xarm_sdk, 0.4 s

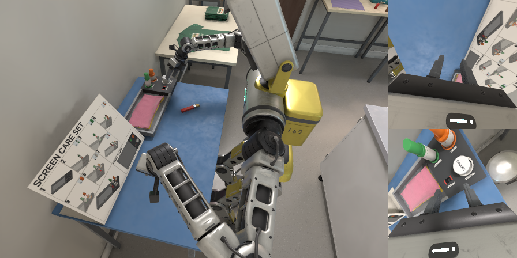R 515 -366 104, 44 14 -89, -34 -89 -31, 53. L 362 297 209, 29 -20 -93, 95 0 30, 40. Base. Camera 168 583 839, 14 -62 -77, -98 -22 0
right.set_servo_cartesian([514.5, -366.2, 104.2, -161.0, -19.9, -27.4])
right.set_gripper_position(407)
left.set_servo_cartesian([361.9, 296.8, 208.7, 162.1, 11.2, 86.2])
left.set_gripper_position(307)
base.move(0.0, 0.0, 0.0)

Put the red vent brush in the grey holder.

right.set_servo_cartesian([468.0, -328.0, 103.3, -151.4, -2.6, -59.8])
right.set_gripper_position(369)
left.set_servo_cartesian([361.7, 296.9, 208.8, 162.1, 11.1, 86.2])
